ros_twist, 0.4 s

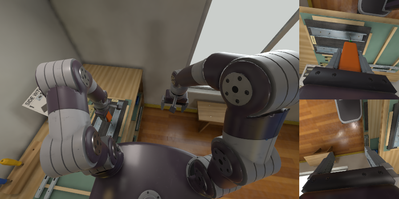R 343 -62 332, 0 0 -100, 0 100 0, 94. L 302 324 208, 1 15 -99, -100 7 0, 46. Base. Camera 9 9 888, 55 8 -83, 15 -99 0

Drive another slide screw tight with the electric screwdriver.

right_twist: {linear: {x: 0.000, y: 0.000, z: 0.000}, angular: {x: 0.00, y: 0.00, z: 0.00}}
right_gripper: {position: 0.094}
left_twist: {linear: {x: 0.000, y: 0.000, z: -0.004}, angular: {x: 0.00, y: 0.00, z: 0.00}}
left_gripper: {position: 0.040}
cmd_vel: {linear: {x: 0.000, y: 0.000}, angular: {z: 0.000}}
